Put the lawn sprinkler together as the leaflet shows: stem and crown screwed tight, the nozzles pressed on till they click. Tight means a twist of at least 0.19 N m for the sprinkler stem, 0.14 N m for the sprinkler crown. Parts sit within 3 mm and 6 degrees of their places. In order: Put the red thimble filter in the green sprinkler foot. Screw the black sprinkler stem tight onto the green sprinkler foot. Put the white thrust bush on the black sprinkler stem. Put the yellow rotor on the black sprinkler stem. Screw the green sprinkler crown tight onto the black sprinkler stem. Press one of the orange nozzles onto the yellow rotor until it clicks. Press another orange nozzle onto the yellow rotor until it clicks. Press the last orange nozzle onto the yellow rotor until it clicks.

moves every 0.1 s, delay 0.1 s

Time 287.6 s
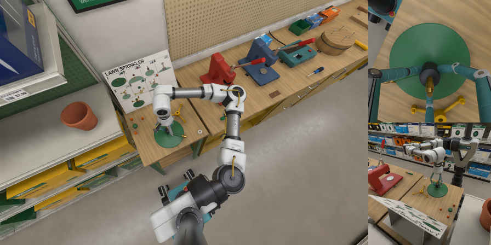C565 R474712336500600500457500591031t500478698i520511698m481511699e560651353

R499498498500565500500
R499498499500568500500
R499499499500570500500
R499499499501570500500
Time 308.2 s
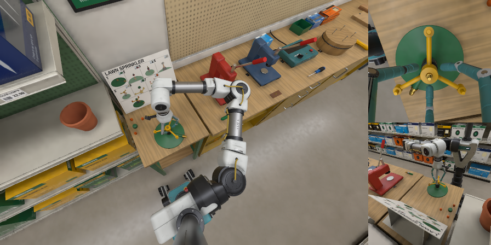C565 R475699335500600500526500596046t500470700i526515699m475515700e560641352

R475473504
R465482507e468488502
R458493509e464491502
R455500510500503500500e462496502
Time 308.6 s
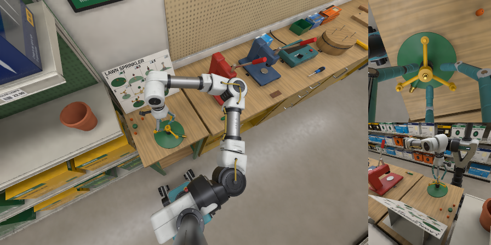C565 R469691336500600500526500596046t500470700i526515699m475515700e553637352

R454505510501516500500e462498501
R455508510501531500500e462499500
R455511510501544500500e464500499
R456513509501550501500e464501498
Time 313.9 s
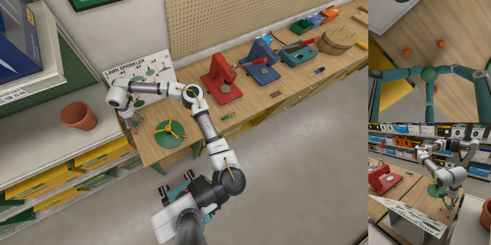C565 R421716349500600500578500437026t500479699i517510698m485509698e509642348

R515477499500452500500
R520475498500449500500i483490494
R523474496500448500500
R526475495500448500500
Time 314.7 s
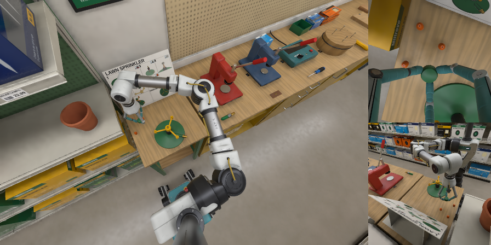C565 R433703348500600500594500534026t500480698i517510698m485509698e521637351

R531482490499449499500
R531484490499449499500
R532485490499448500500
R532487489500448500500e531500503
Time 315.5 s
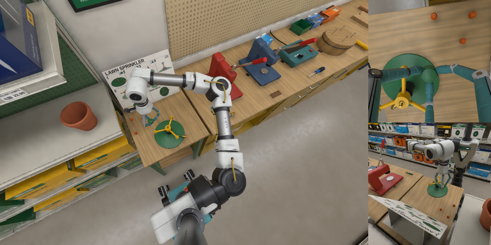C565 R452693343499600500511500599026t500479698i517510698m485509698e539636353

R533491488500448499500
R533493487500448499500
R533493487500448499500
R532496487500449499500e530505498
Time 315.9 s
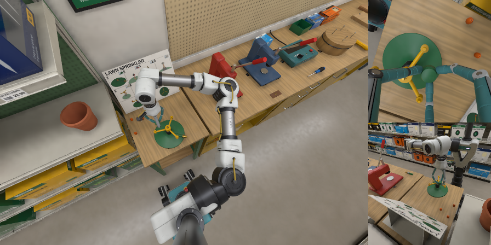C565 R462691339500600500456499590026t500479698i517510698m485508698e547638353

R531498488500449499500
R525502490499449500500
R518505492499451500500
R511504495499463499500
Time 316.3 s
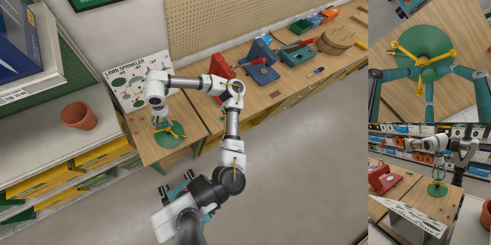C565 R471691337500600501416500554026t500479698i517510698m485508698e555640353

hold
hold
R500499498
Ri484488494m516491494
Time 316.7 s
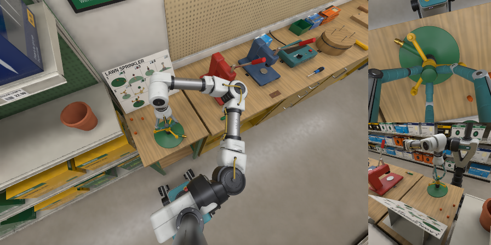C565 R474693336500600500403500525026t500479698i517510698m485508698e557643353

hold
R499500498
R499504498
R499509498
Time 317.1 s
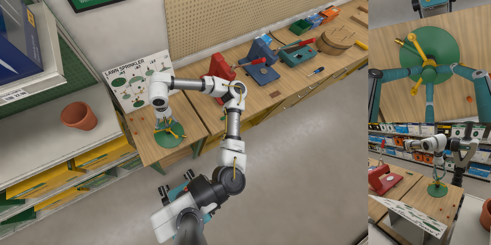C565 R474693336501600500403501524026t500479699i517509698m485509698e557643353

R499511498
R500510499501504501500
R500507498501523501500
R500504498501545500500
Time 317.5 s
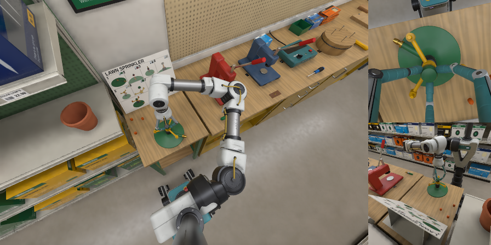C565 R474696336500600500403500525026t500479699i517509698m485509698e557644353

R500501498500562500500e505497499
R500500497500571500500i482490493m514490494
R500500497500575500500
R500499497500576500500e505494498
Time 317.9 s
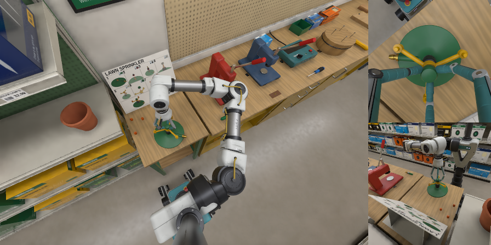C565 R474696335500600500430500571026t500479699i517509698m485509698e558643353

R500499497500577500500
R499499497500577500500e507492498
R499499496500577500500
R499499497500577500500
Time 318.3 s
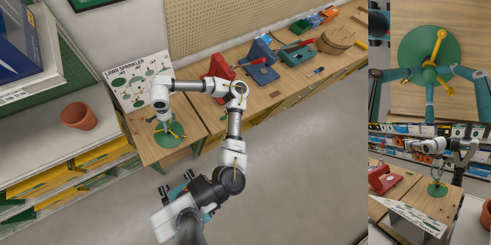C565 R474697336500600500503500600026t500480698i517510698m485509698e559641352

R499499497500577500500e507491497
R499499497501577500500
R498499497501577500500
R498500498501577500500
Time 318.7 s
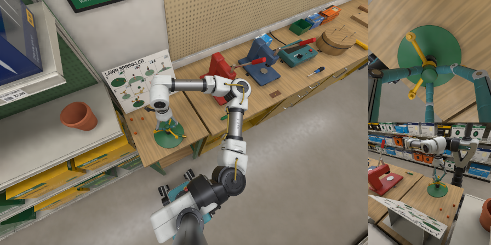C565 R474697335500600500575500566026t500480698i517510698m485509698e559638352

R498500498500577501500
R498499499500577501500
R498499499500577501500e507490496
R498499499500577500500
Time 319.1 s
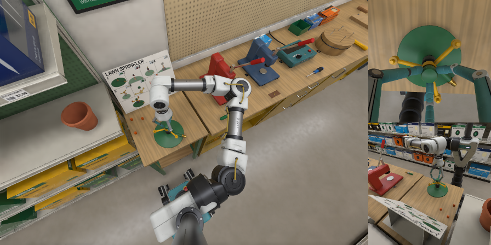C565 R474698336500600500600500490026t500480698i517510698m485509698e559637352

R499499499500577500500
R499499499500577500500t500511497i483488493m515489494
R499499499500577500500e506492497
R499500500500577500500
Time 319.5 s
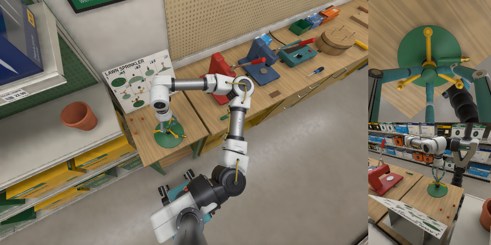C565 R474697335500600500561500421026t500480698i517510698m485509698e561633351

R499500500500577500500
R500499500500577500500e504490496
R500499499500577500500
R500499499500577500500
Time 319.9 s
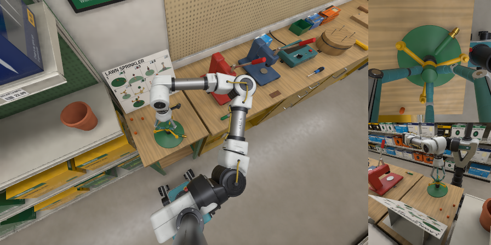C565 R474697335500600500483500401026t500480699i517509698m485509698e561630350

R501500499500577500500e504488495
R501500499500573500500
R501499499500554500500
R501499498500532500500
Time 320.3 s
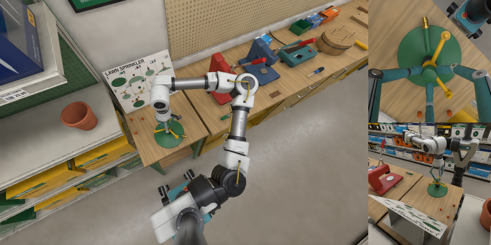C565 R474697335500600500417500444026t500480699i517509698m485509698e562626348

hold
hold
hold
hold
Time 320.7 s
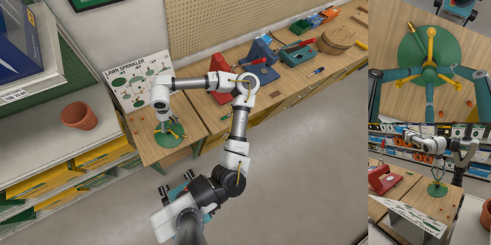C565 R474697335500600500405500469026t500480699i517510698m485509698e563624348

Rt500508498i488491495m512492496
Rt500503500i496497499m504497499
Rt500499500i501500500m499500500
R500500498500495499500t500499500i501500500m499500500
R500500498500476499500t500498500i501500500m499500500
R500499499500455500500t500497500i502501500m499500500
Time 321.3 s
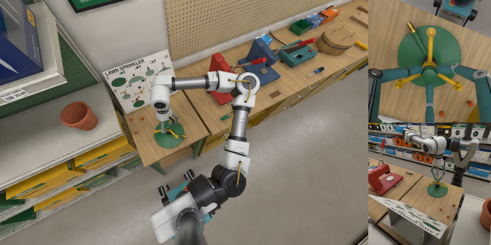C565 R475697335500600500405500469029t500478699i518511698m482510699e563624348

R500499499500437500500t500495500i504502500m495503500
R500499498500428500500i505502500m494505500e502511503
R499499498500425500500i504502501m495503500
R499499498500424500500t500499500m498501500
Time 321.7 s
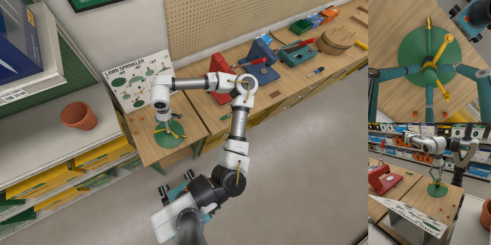C565 R475697335500600500435500424039t500473699i522513698m477513699e562627349

R499499499500423500500
R500499499500423500500
R499499499501423500500e501509502
R500499498501423500500
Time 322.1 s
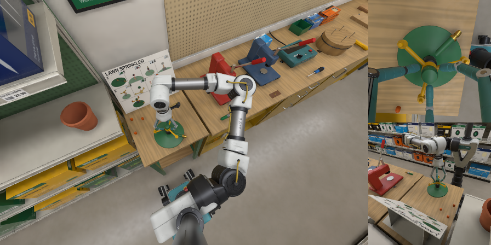C565 R474697335500600500511500401043t500472699i524514699m475514699e561631350

R499499498501422500500
R499499498500422500500
R499499498500423500500
R500499499500423500500e502510502
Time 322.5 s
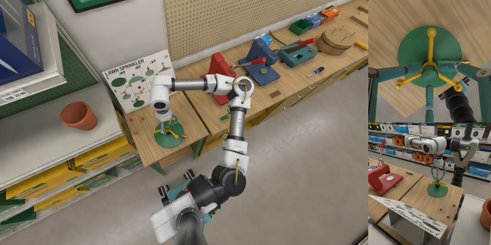C565 R474697335500600500581500441043t500472699i524514699m475514699e561634351

R500499498500423500500
R500498499500423500500
R500499499500423500500
R499499499500423500500e501508501
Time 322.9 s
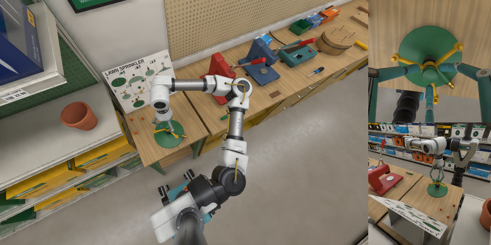C565 R474697335500600500598500519043t500472699i524514699m475514699e560637352

R499499498500423500500
R500499498501423500500
R500499498501422500500
R500500499500426500500
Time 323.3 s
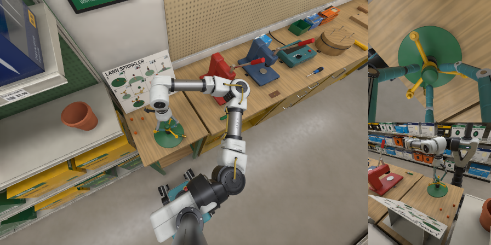C565 R474698336500600500553500585043t500472699i524514699m475514699e559640353

R499499499500445500500
hold
R499499498500486500500
Rt500501500i498499500m502499500
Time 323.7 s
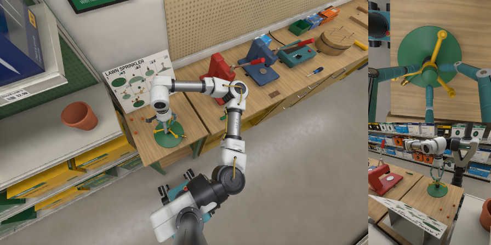C565 R474698336500600500491500600043t500472699i524514699m475514699e559643353

Rt500507500i496498500m507496500
Rt500504500i496498500m504498500
Rt500504500i496498500m504498500
Rt500503500i496498500m503498500
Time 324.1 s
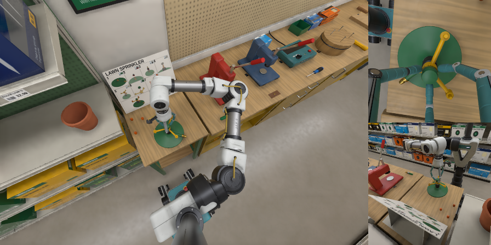C565 R474698336500600500486500599033t500477699i521512699m480511699e559643353

Ri497498500
Ri496498499m504498499
Rt500506498i490494497m510494497
R500499499500504500500t500508497i488493495m513493495
R500498499500521500500i489494496e503497499
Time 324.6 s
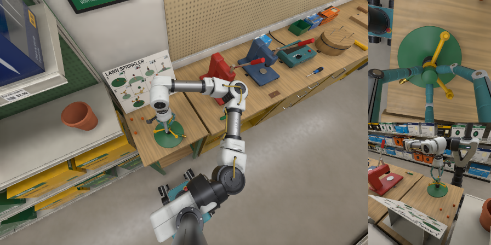C565 R474698336500600500486500599027t500481699i517510699m482510699e559643353

R500498498500542500500m512494496
R499498498500559500500i488495496m511493496
R499498498500567500500i488496496e505492498
R499498498500570500500
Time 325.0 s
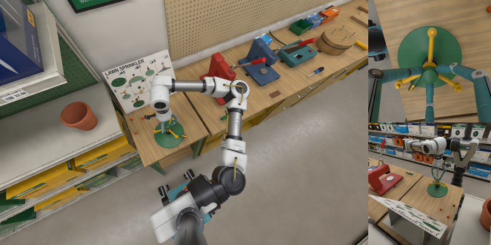C565 R474697335500600500528500596026t500481698i518509699m483510699e559641352

R500498498500571500500
R500498498500571500500
R500498498500572500500e504491498
R500498498500572500500
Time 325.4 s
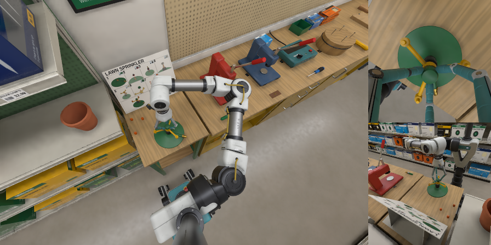C565 R474697335500600500586500550026t500481698i518509699m483510699e560639352

R500498498500572500500
R500498498500572500500
R499498498500572500500
R499498498500572500500i487497496m510493496e504491497
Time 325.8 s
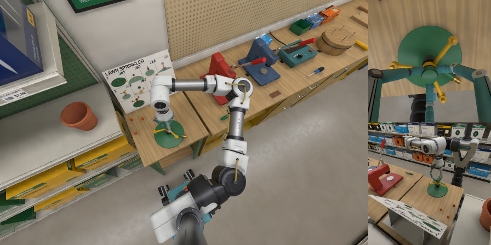C565 R474697335500600500597500476026t500481698i518509699m483510699e561636351

R499498498500572500500
R500498498500571500500
R500498498500571500500
R499498498500572500500e504491497
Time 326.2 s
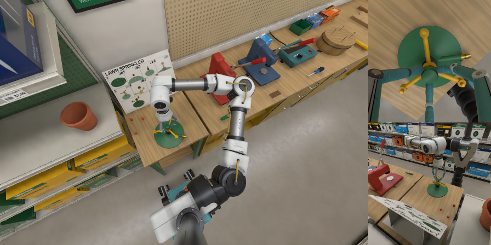C565 R474697335500600500554500416026t500481698i517509699m483509699e561633350

R499498498500572500500
R499498498500572500500
R499498498500572500500
R499498498500572500500e503489496
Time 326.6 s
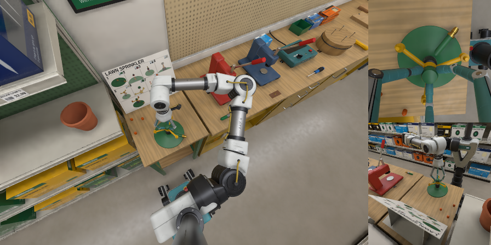C565 R474697335500600500480500402026t500481698i517509699m483509699e561630350

R499498498500572500500
R499498498500572500500
R499498499500568500500
R499498499500550500500
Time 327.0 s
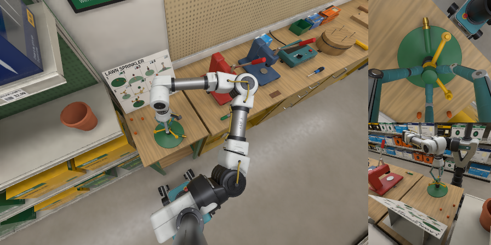C565 R474697335500600500418500443026t500480698i517509699m482509699e561627348

R499498499500530500500
hold
hold
hold
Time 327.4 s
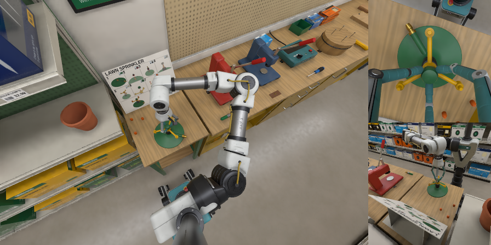C565 R474697335500600500403500475026t500480698i517509699m483509699e561625348

hold
Rt500505499i491497498m508495498
R500498498500499500500t500502499i497499499m503498499
Rt500499500i501500500m499500500
R500499498500495500500t500499500i501501500m499501500
R500499498500479500500t500498500i501501500m499501500
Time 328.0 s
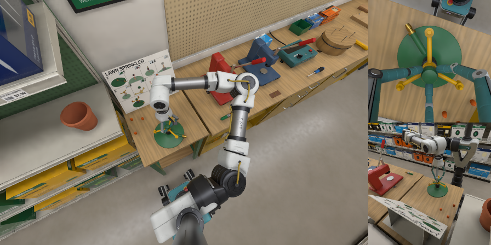C565 R474697335500600500403500474029t500479698i519510699m481510699e562625348

R500499499500459500500t500498500i502501500m498501500e502506501
R500499499500442500500t500496500i504503500m496503500
R499499499500434500500t500496501i504503500m496503500
R499499498500430500500t500496501i503502500
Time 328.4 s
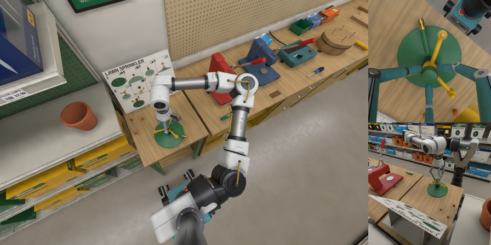C565 R474697335500600500422500437037t500475698i522512699m478512699e562626348

R499499499501429500500i502501500m499501500e502511503
R500499499501428500500
R500499498501428500500
R500499498500428500500
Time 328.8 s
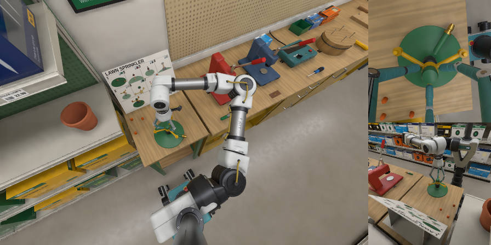C565 R474697335500600500487500401043t500472699i524514699m476513699e561630350

R499499498500429500500m499501500e500510502
R500499499500429500500t500499500
R500499498500429500500
R500499498501428500500
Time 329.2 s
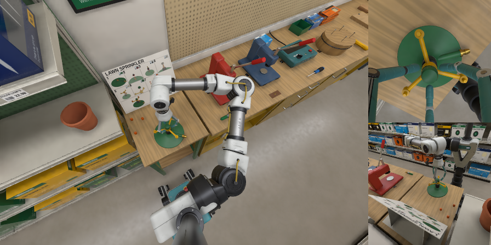C565 R474697335500600500559500419044t500472699i524514699m475514699e561633350

R500499499501428500500e502508501
R499499499501428500500
R499499499500428500500
R499499498500428500500
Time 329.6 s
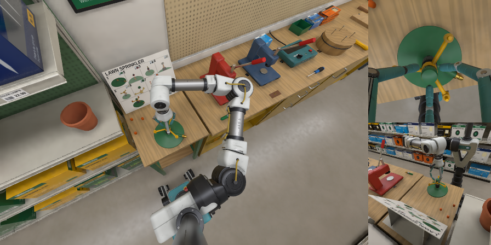C565 R474697335500600500599500483044t500471699i524514699m475514699e561635351

R499499499500428500500
R500499498500429500500e502508501
R500498498500429500500
R500499498500429500500
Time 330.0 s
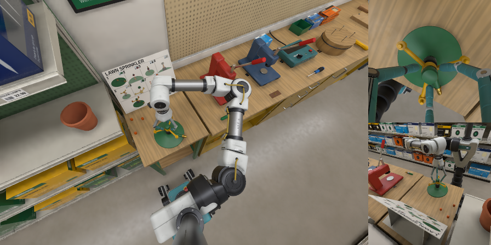C565 R474697335500600500583500556044t500471699i524514699m475514699e560639352

R500499498500428500500
R499499499500428500500e502507501
R499499499501432500500
R499499499501449500500
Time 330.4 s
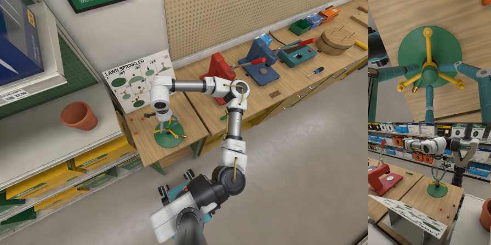C565 R474697335500600500521500598044t500471699i524514699m475514699e560641352

hold
hold
Rt500502500i498499500m502499500
Rt500508500i496498500m507496500
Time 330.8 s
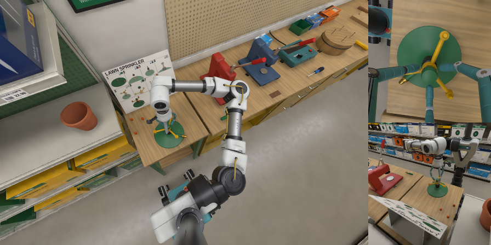C565 R474697335500600500487500599044t500472699i524514699m475514699e559641352

Rt500505500m508495500
Rt500505500i497498500m504498500
Rt500503500i497498500m502499500
Rt500503500i497498500m499500500
